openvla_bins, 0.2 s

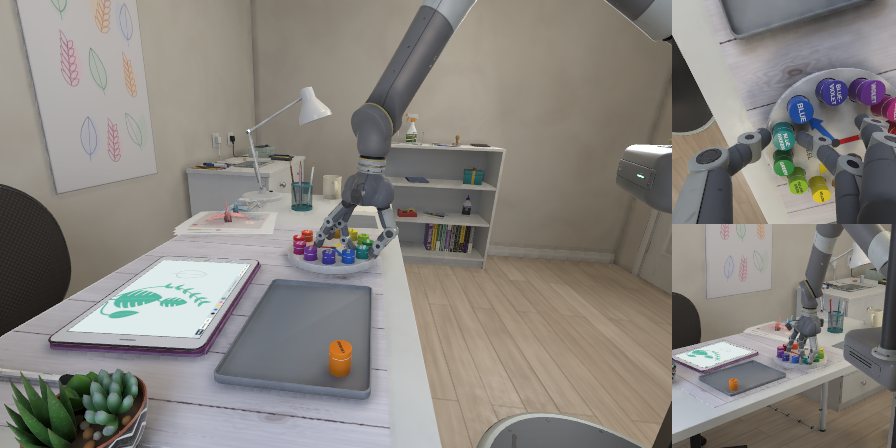R 62 51 765, -8 95 32, -91 -20 37, 32, tips 0 -29 176, 30 100 174, 0 26 178, -30 100 174. Base. Camera 323, 3 -95 -30

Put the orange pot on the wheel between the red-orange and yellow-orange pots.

128 120 125 128 128 128 69 128 126 128 128 135 123 128 130 128 128 136 122 128 128 128
